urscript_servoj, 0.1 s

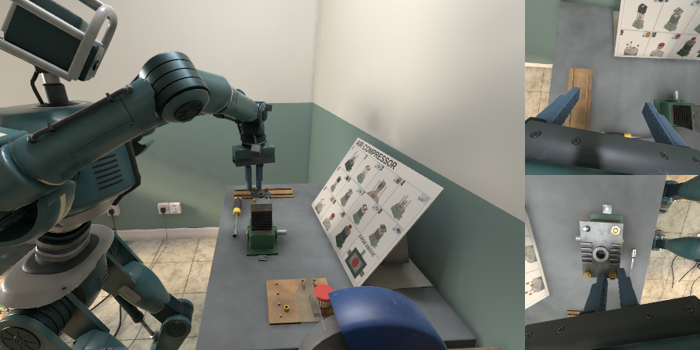R joints 119 -9 -118 73 -50 72 142, 441 102 176, -1 1 -100, -96 -27 1, 17. L joints 91 72 -78 116 -101 76 34, 490 309 212, 49 -9 -87, -18 -98 0, 98. Torso joints 393. Base. Camera 432 -598 497, 4 92 -38, 100 -5 -1
servoj([2.0762, -0.1622, -2.0578, 1.2659, -0.8785, 1.2496, 2.4779]) # right
rq_move(215) # right
servoj([1.5830, 1.2591, -1.3669, 2.0240, -1.7682, 1.3276, 0.6020]) # left
rq_move(27) # left
set_torso([0.393])
set_base([0.000, 0.000, 0.0000])

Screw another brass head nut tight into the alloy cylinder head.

servoj([2.0673, -0.1582, -2.0460, 1.2647, -0.8933, 1.2582, 2.4053]) # right
rq_move(199) # right
